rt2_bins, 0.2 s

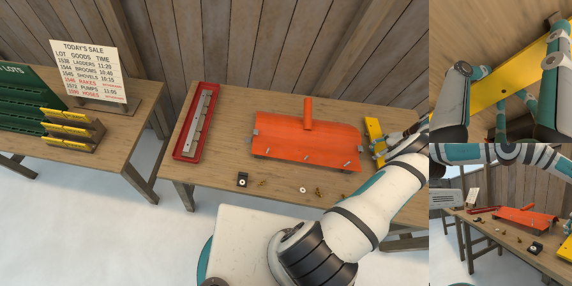R 598 -488 24, 0 5 -100, -1 100 5, 62, tips 0 -40 146, 110 -36 132, 22 32 146, -22 32 146, -110 -36 132. Base. Camera 11 197 833, 52 11 -85, 20 -98 0

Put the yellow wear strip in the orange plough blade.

0 128 128 130 128 128 128 180 128 130 127 125 129 131 127 126 127 129 126 127 132 128 131 128 128 128
